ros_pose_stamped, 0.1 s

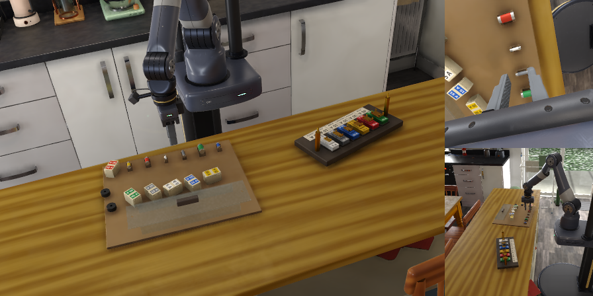R 415 -209 89, 0 0 -100, -100 4 0, 30. Base. Camera 1523 -341 823, -79 20 -58, 30 95 -9
pose: {position: {x: 0.4155, y: -0.2085, z: 0.0888}, orientation: {x: 0.692, y: -0.722, z: 0.000, w: 0.001}}
gripper: {position: 0.0298}
base: {forward: 0.0000, left: 0.0000, turn_left: 0.000}

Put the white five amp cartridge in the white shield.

pose: {position: {x: 0.4121, y: -0.2358, z: 0.0764}, orientation: {x: 0.679, y: -0.734, z: -0.001, w: 0.001}}
